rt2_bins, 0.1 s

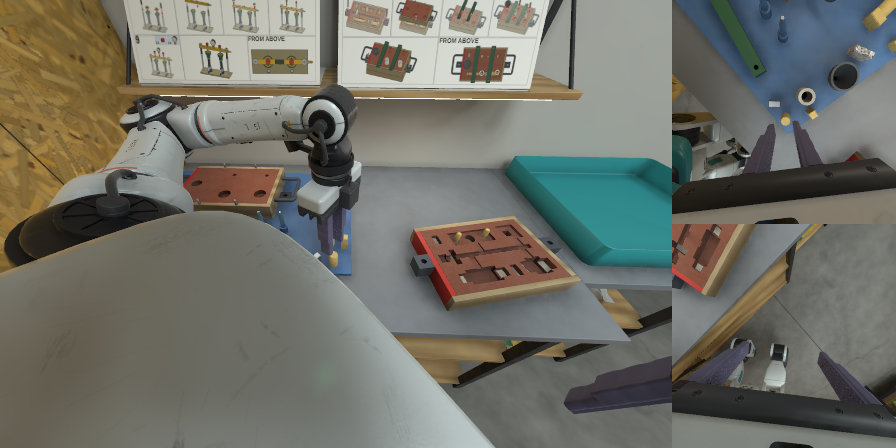R 346 -138 167, 0 0 -100, 0 -100 0, 128. L 302 312 99, 0 0 -100, 94 35 0, 33. Base. Head 52 46. Camera 119 64 468, 43 55 -71, 79 -61 0

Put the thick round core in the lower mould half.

0 128 128 128 128 128 128 0 128 129 122 128 128 128 190 128 128 128 128 128
